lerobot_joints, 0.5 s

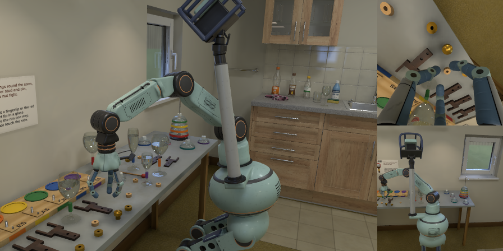R joints -65 43 66 -10 67 -43, 251 562 103, -2 -1 -100, -37 93 0, 37, tips 0 -8 147, 25 14 147, -37 21 147. Torso joints 154. Base. Camera -364 1422 611, 34 -91 -24, -93 -36 4
{"j1.pos": -64.8, "j2.pos": 43.3, "j3.pos": 65.8, "j4.pos": -10.3, "j5.pos": 67.4, "j6.pos": -43.0, "grip.pos": 26, "thumb_x.pos": 0.0, "thumb_y.pos": -8.0, "thumb_z.pos": 146.9, "index_x.pos": 24.8, "index_y.pos": 14.1, "index_z.pos": 146.5, "middle_x.pos": -37.0, "middle_y.pos": 21.5, "middle_z.pos": 147.1, "t1.pos": 154.4, "forward.pos": 0.0, "left.pos": 0.0, "turn_left.pos": 0.0}

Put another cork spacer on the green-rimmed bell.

{"j1.pos": -65.2, "j2.pos": 53.8, "j3.pos": 50.5, "j4.pos": -10.8, "j5.pos": 71.5, "j6.pos": -47.6, "grip.pos": 26, "thumb_x.pos": 0.0, "thumb_y.pos": -8.2, "thumb_z.pos": 146.1, "index_x.pos": 25.0, "index_y.pos": 14.2, "index_z.pos": 147.0, "middle_x.pos": -37.3, "middle_y.pos": 21.5, "middle_z.pos": 147.1, "t1.pos": 154.5, "forward.pos": 0.0, "left.pos": -0.1, "turn_left.pos": 0.0}
